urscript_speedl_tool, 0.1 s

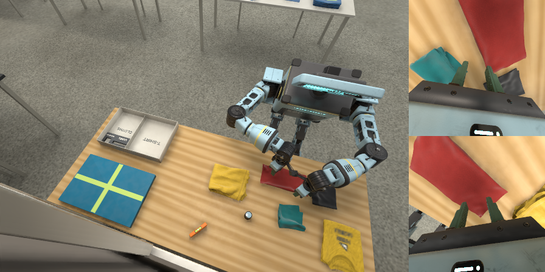R 379 1055 442, 5 100 -6, -82 0 -58, 43. L 475 1059 325, -3 100 6, 82 -1 58, 40. Base. Camera 1136, -2 84 54, 100 2 0

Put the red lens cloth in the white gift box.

speedl(in_tool([-0.005, -0.073, 0.005, 0.03, 0.08, 0.67]), a=5) # right
rq_move(163) # right
speedl(in_tool([0.057, -0.016, 0.006, -0.07, 0.04, 0.66]), a=5) # left
rq_move(162) # left
set_base([0.000, 0.000, 0.00])
